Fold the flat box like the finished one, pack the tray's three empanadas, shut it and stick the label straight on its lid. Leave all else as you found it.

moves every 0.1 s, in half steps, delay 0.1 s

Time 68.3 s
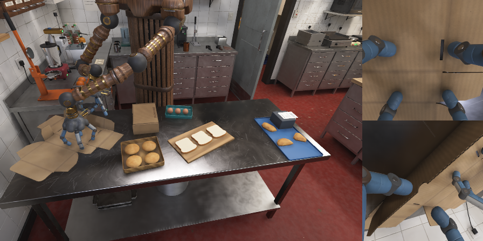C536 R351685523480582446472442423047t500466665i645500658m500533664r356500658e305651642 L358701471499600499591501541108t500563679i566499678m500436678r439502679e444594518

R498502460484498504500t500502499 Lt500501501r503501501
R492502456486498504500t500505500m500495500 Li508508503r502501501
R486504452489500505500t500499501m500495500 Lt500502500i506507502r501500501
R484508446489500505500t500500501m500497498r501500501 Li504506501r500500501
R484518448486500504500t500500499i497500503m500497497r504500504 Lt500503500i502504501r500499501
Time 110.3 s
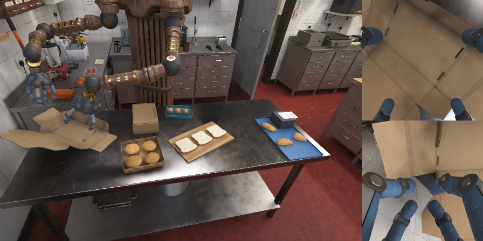C536 R295659511493599485531488406031t500474677i524500676m500524676r476500676e267581621 L360669488454587519562516577157t500587679i589500679m500411679r412500679e491591507

R528504464500502511500t500496502i507500503m500507503r493500503 L461502516478526483500t500494500i495500500m500509500e412464498
R526504465501500513500t500498501i503500502m500503502r497500502 L460500517478524485500t500494500i494500500r507500500e414464502
R524504466501500513500m500504502r496500502 L463504516480524484500t500494500i490500500m500510500r505500500e419472509
R523504468499502509500i501500501 L470514515480526483500t500494500i488500500m500506500r507500500e417482514
R517502480501502506500 L485538506483524481500t500493500i495500500m500505500r505500500e423498518
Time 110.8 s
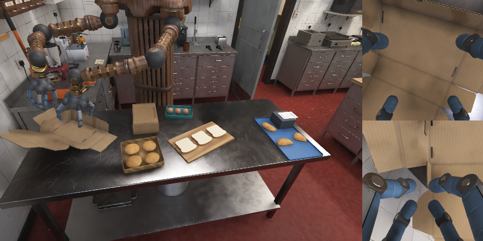C536 R301660500483598487531493405035t500472678i527500679m500527679r473500679e272580605 L349670492472595510582518555136t500578679i578500679m500422679r422500679e470582507

R509500492 L504564498489518479500t500494500i495500500m500505500r507500500e429516522
L516578491490516476500t500497500i495500500m500505500e431528527
L519580490491516478500t500496500m500505500r505500500e436532529
L518580492492514482500t500495500i495500500m500505500r505500500e443536531
L513574495494510485500m500505500r505500500e449540533
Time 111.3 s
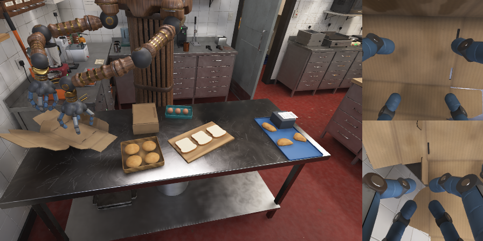C536 R303661497480597487531494405036t500472679i528500679m500527679r473500679e274580601 L350688490493600503593505536120t500570679i568500679m500430679r429500679e452585513

L508560499t500499500i499500500m500501500r501500500e462536527
L506544499t500494499i491500499m500509499r508500499
L505534502t500498500i499500500m500501500r502500500
L506538504t500496500i493500500m500506500r507499500
L503540503499500498500t500501500i499500501m500499501r502499501
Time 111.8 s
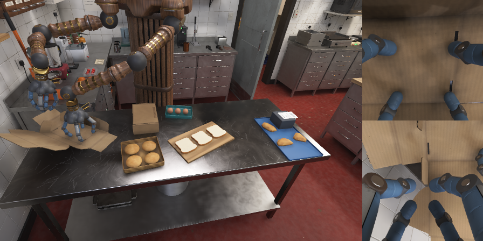C536 R303661498480597487531494405036t500472679i528500679m500527679r473500679e274579600 L351701489500600500595500532109t500564679i566500678m500436678r433501678e445591517

Li498500501r503499501
L506540504r503498501
Lm499498501
Lm499500501
Lt500496500i494499500m499505500r506498500
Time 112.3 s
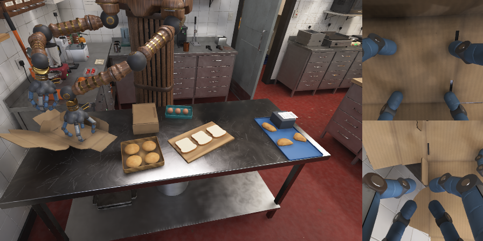C536 R303661498480597487531494405036t500472679i528500679m500527679r473500679e274580600 L351701489500600500595500532109t500565678i566501678m501437678r433502678e444592518

R502496499 Lt500492499i489499499m499510499r511498499
hold
hold
Lt500492500i493499500m499508500r506499500
Lt500493500i497499501m500506501r501500501
Lt500495500i500499501m500504501r499500501
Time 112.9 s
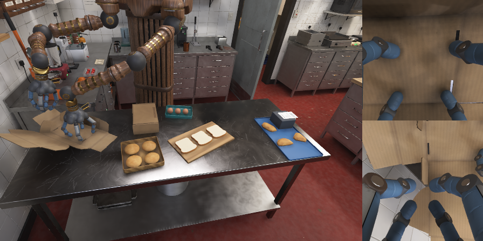C536 R303661498480597487531494405036t500472679i528500679m500527679r473500679e274580600 L351701489500600500595500532109t500566678i559501677m500437677r442500677e443592518

R494518492502498499500 Lt500496500i502499501m500502501r497500501
R481552480504496498500e512520482 Li503499502m500501502r496500502
R478572474504494498500t500501500i497500499m500497499r503500499e517528478 Lt500497501
R485566480502496499500t500504498i493500497m500493497r507500497 Li504500502m500500502r495500502
R492556491502498499500t500501500i499500500m500499500r501500500 Lt500498501
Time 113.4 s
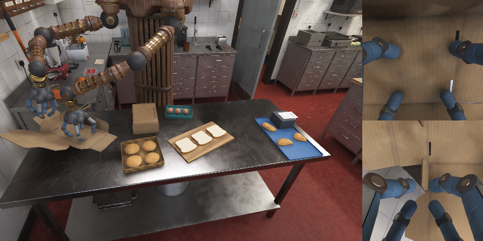C536 R300672494482598489534496406034t500473678i526500678m500526678r474500679e276583597 L351701489500600500595500532109t500566678i559501677m501437677r442500677e444592518

R498548496t500504499i495500498m500495498r505500498
R500544500t500499502i501500502m500501502r499500502
R503544501t500502499i497500499m500497499r503500499
R502536499t500507496i489500495m500489495r511500495e507514495
Rt500500501i502500501m500502501r498500501e504504494
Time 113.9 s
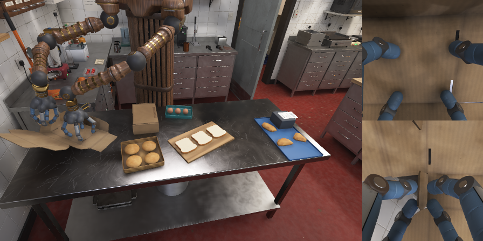C536 R299685493482598490534497406027t500476678i522500677m500522678r478500678e279592596 L351701489500600500595500532109t500566678i559501677m501437677r442500678e443592518

Rt500498502 Lr494500501
Lm499499501
hold
R500500500
Rt500503500i497500500m500497500r503500500
Rt500505500i495500500m500495500r505500500 Li505500502
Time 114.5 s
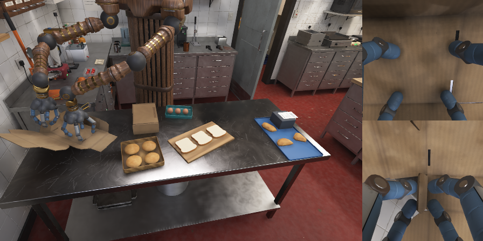C536 R299686493482598490534496406030t500476679i525500679m500525679r475500679e279592596 L351701489500600500595500532109t500566678i559500677m500437677r441500677e443592518

Rt500505500i495500500m500495500r505500500
Rt500505500i495500500m500495500r506500500
Rt500505500i495500500m500495500r506500500
Rt500505500i495500500m500495500r506500500
Rt500505500i494500500m500494500r506500500
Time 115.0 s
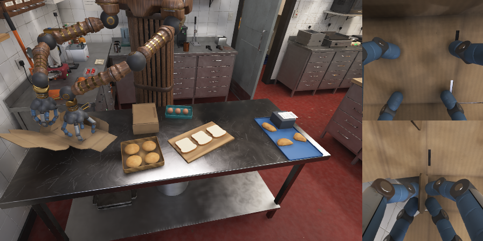C536 R299686493482598490534496406017t500483679i519500679m500518679r482500679e279592596 L351701489500600500595500532109t500566678i559500677m500437677r441500677e443592518

R502500499t500505500i494500500m500494500r506500500
Rt500501499i494500499m500499499r507500499
Rt500505497i493500496m500492496r508500496
Rt500514491i480500487m499479487r520500486
Rt500522486i470499478m499469479r530501477
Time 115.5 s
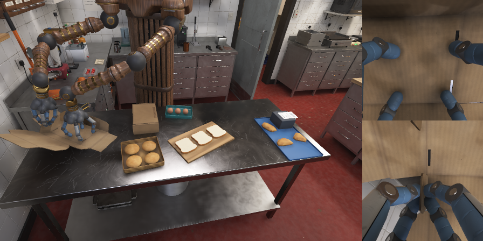C536 R299686493482598490534496406009t500486679i514500680m501514679r488499680e279592596 L351701489500600500595500532109t500566678i559500677m500437677r441500677e443592518

Rt500524484i467499475m499467476r533501474
hold
Rt500522485r532501476
hold
Ri468498476
R502498504497500503500
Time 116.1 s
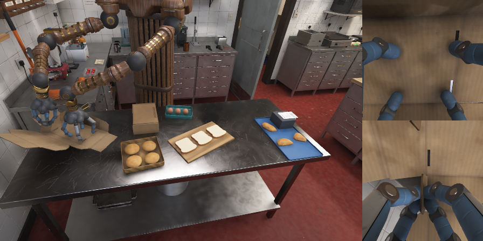C536 R299687493482598490534496406004t500489678i512501678m501512678r490499678e279592596 L351701489500600500595500532109t500566678i559500677m500437677r441500677e443592518

R507502517486500508500
R514506533475500513500
R519510540473500514500 L507528506
R519514540479502511500 L502514506500498500500
R518516536487502505500i468497476m497469477e493516534 L496490506500496500500
